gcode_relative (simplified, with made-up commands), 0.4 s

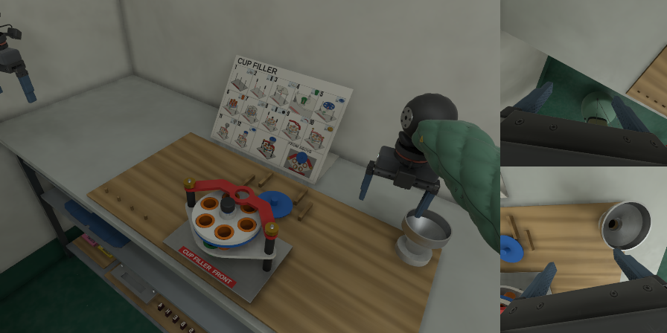R 743 -593 167, -1 1 -100, -9 -100 -1, 106. L 714 403 238, 0 0 -100, 0 -100 0, 110. Base. Camera 167 -450 647, 75 24 -62, 33 -94 4

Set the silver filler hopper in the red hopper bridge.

T1 G91 G1 X18.6 Y-84.1 Z-20.1 A0.4 B0.0 C9.0 S110.0
T2 G91 G1 X0.1 Y-0.5 Z0.1
